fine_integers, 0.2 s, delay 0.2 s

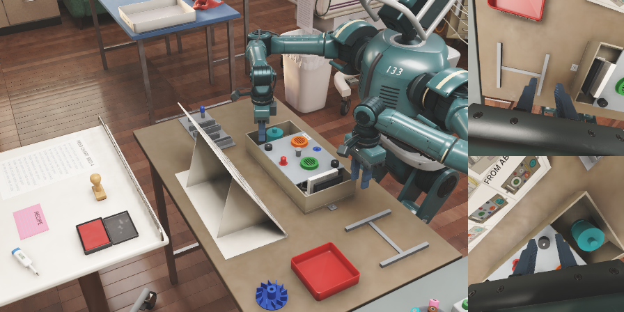R 435 -151 129, 0 0 -100, -49 -87 0, 32. L 351 233 178, 0 0 -100, 0 -100 0, 31. Base. Camera 1068 1013 1008, -34 -74 -59, -90 44 -4
43478,-15148,12908,30374,-7979,41,3240,35109,23262,17795,-31391,13,-27,3138,0,0,0

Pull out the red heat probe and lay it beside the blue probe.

42005,-5532,13538,30425,-7991,24,3240,35100,23259,17798,-31398,13,-29,3138,0,2,1
